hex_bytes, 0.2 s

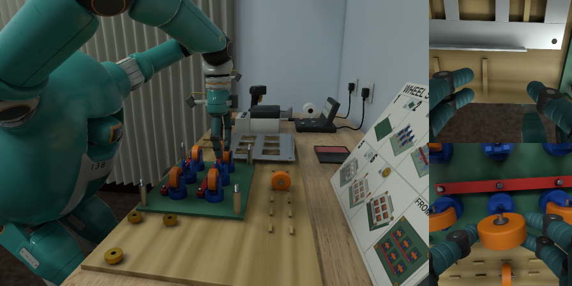R 7 214 666, 0 100 0, 22 0 98, 39, tips 0 -28 145, 12 30 147, -12 25 146. L 8 177 963, 1 100 -1, -24 -1 -97, 53, tips 0 36 146, 12 -35 147, -12 -35 147. Base. Camera 1083, -1 29 96, 100 4 0

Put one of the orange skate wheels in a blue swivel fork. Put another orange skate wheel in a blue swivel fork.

8018008168007FF857CFB800800800800800800800800800800800800800800800926800800800800800800800800800800800800
